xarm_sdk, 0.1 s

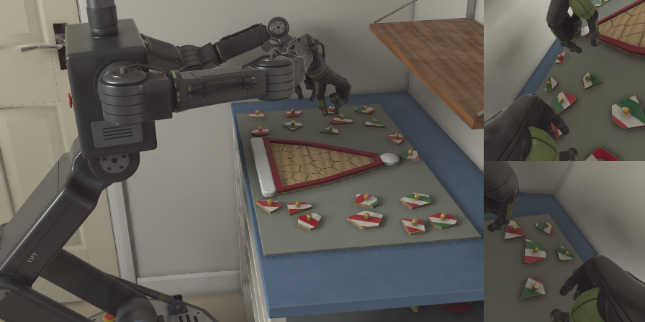R 611 110 95, -1 0 -100, 96 27 -1, 11, tips 15 28 125, 15 65 126, 6 44 74, -10 40 66, -22 39 59. L 605 297 70, 0 -1 -100, -68 73 -1, 11, tips 15 -28 125, 15 -65 126, 6 -43 74, -10 -40 66, -22 -39 60. Base. Camera -10 -1425 757, 20 87 -44, 97 -25 -4
right.set_servo_cartesian([610.7, 110.2, 95.0, -179.4, 0.1, 105.6])
right.set_gripper_position(98)
right.move_thumb(15.2, 28.2, 124.5)
right.move_index(15.0, 65.0, 125.5)
right.move_middle(6.3, 43.6, 74.3)
right.move_ring(-9.9, 40.0, 65.7)
right.move_little(-21.7, 39.1, 59.5)
left.set_servo_cartesian([605.3, 297.3, 70.5, -179.7, -0.6, -136.8])
left.set_gripper_position(98)
left.move_thumb(14.9, -28.3, 124.6)
left.move_index(15.3, -65.3, 125.6)
left.move_middle(6.3, -43.5, 74.3)
left.move_ring(-9.7, -40.2, 66.2)
left.move_little(-21.7, -39.1, 59.9)
base.move(0.0, 0.0, 0.0)

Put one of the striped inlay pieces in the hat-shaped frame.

right.set_servo_cartesian([617.2, 140.7, 96.0, -179.8, 0.2, 109.3])
right.set_gripper_position(101)
right.move_thumb(15.3, 28.0, 124.6)
right.move_index(14.8, 65.4, 125.6)
right.move_middle(6.2, 43.5, 74.4)
right.move_ring(-9.9, 40.0, 65.8)
right.move_little(-21.4, 39.1, 59.6)
left.set_servo_cartesian([603.7, 307.7, 72.1, -179.7, -0.4, -139.2])
left.set_gripper_position(104)
left.move_thumb(15.2, -27.4, 125.0)
left.move_index(14.8, -65.3, 125.7)
left.move_middle(6.2, -43.4, 74.8)
left.move_ring(-9.7, -40.2, 66.7)
left.move_little(-21.4, -38.8, 60.3)
base.move(-0.3, -0.2, 0.0)
